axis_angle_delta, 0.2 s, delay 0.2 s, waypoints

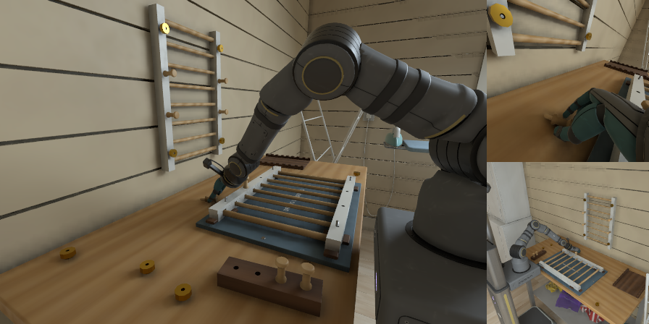R 629 -106 15, 54 18 -82, 32 -95 0, 11, tips 13 23 104, 13 56 105, 5 36 62. Base. Camera 216 474 309, 45 -86 -24, -89 -46 0

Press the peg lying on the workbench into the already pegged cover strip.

position: 0.0 0.0 0.0; rotation: 0.45 -0.07 0.89 0.7; gripper: 0.1; thumb: -0.1 0.6 0.0; index: 0.0 -0.7 0.0; middle: 0.0 0.0 0.0
